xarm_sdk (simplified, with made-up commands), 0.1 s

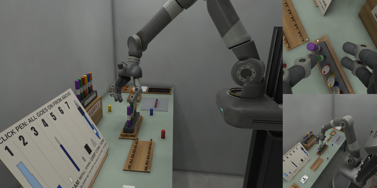R 591 -10 168, 14 41 -90, 88 -46 -8, 45, tips 0 -36 177, 30 32 178, 0 32 178, -30 124 157. Base. Camera 365 950 522, 15 -94 -32, -99 -15 -1
arm.set_servo_cartesian([591.0, -10.2, 167.8, -175.1, -25.3, 60.2])
arm.set_gripper_position(249)
arm.move_thumb(0.0, -36.1, 177.2)
arm.move_index(30.3, 32.0, 177.9)
arm.move_middle(0.0, 31.7, 177.7)
arm.move_ring(-30.3, 124.4, 156.9)
base.move(0.0, 0.0, 0.0)

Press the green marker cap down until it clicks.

arm.set_servo_cartesian([573.7, -3.8, 192.5, -176.9, -23.3, 58.4])
arm.set_gripper_position(308)
arm.move_thumb(0.0, -45.4, 178.6)
arm.move_index(30.3, 33.1, 177.8)
arm.move_middle(0.0, 32.8, 177.7)
arm.move_ring(-30.3, 124.5, 156.8)
